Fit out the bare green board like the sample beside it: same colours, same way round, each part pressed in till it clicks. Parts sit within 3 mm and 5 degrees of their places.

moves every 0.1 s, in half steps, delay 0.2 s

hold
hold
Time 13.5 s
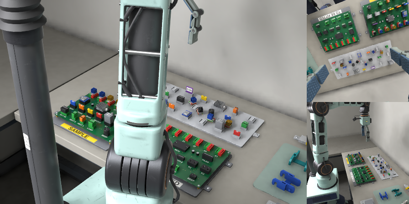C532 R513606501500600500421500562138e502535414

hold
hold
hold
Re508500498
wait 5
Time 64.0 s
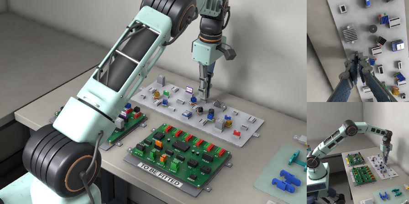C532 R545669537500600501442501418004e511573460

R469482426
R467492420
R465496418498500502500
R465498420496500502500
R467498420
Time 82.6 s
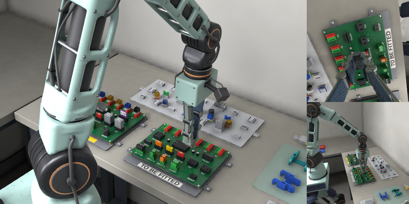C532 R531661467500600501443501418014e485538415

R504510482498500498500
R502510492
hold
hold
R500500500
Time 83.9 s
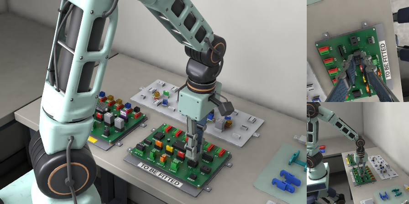C532 R532665461500600500442500418014e485538414

R496516494
R498528496
R498536498
R498538496
hold
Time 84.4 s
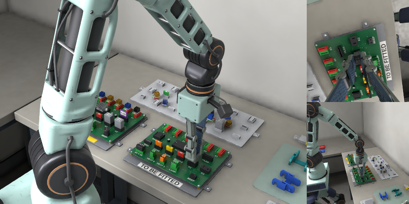C532 R532666460501600501443501418014e485537414

R498530496
R498516498
R500502500
R500498500
hold
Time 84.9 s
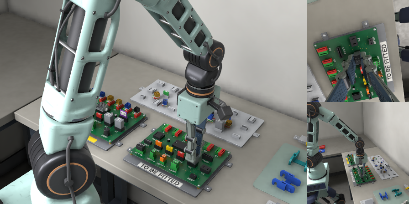C532 R532667460500600501443501418014e486538414

hold
R500498500500500500510
R500498500500500500508
hold
hold
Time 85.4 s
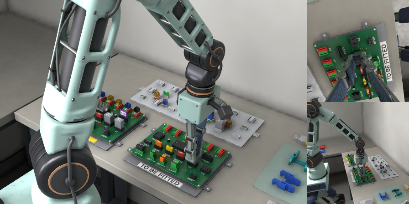C532 R532667460500600501442501418018e486538414

R500490502
R500472506
R498466526500508500500
R499476558500526500500
R499488580498542500500
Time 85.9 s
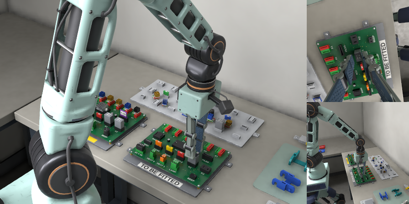C532 R532662462500600501442501419022e484537413

R499496586498552500500
R497500590500560500500
R499502588502566500500
R499502590502572500500
R499502588502572500500
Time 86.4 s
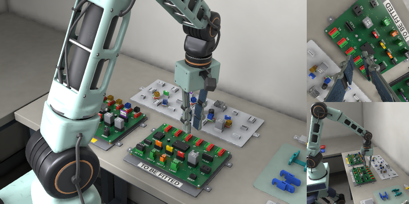C532 R532660484500600500412500453022e490540422

R497506588502572500500
R497510588500572498500
R499516578500568498500
R499524564502562500500
R501524544502556500500
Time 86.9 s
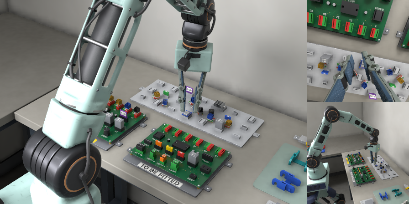C532 R531661508500600499402500518022e495548439

R500524528502548498500
R500518512502534498500
R500512502
hold
R500504500500500500500
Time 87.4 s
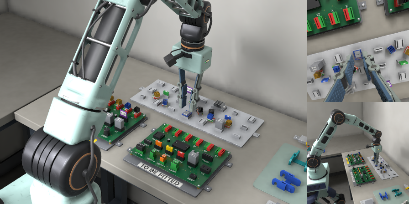C532 R531667517501600500418500557022e495554449

R500500500
hold
hold
R500510500500500500496
R500520500502500500500
R500520500
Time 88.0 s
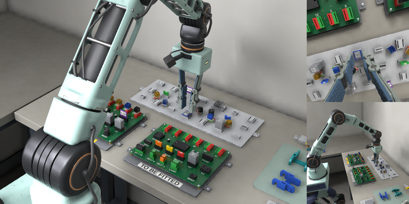C532 R531668517501600500418500558022e495554450

R500512500
R500506500
hold
hold
R500500500500500500489
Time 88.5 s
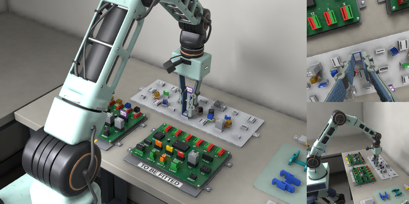C532 R531672517501600501418500558018e496555450

hold
hold
hold
hold
hold
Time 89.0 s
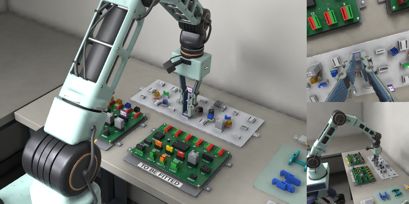C532 R531672517501600501418500558013e496555450

R498498500
R498488498
R496476494
R486472478
R471474462
